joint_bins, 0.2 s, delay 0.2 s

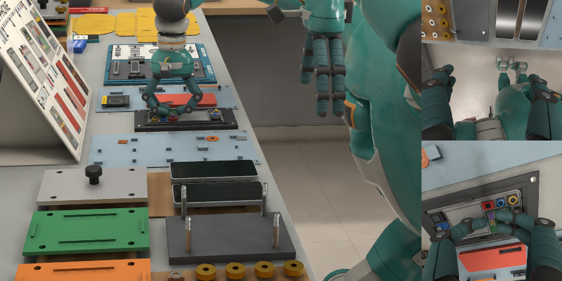R joints 119 76 -82 113 100 -84 74, 487 -206 7, 0 0 -100, 98 -20 0, 13, tips 0 -16 130, 12 14 131, -12 14 131. L joints 134 93 -52 134 -44 107 -8, 293 228 200, 0 0 -100, 0 -100 0, 126, tips 0 75 145, 12 -74 147, -12 -74 147. Torso joints 336. Base. Camera 561 1205 526, -10 -92 -38, -99 11 1

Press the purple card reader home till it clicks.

128 126 128 128 117 131 132 26 128 128 128 128 128 128 128 128 128 128 128 128 128 128 128 128 255 128 128 128 128 128 128 128 128 128 128 128 128 128
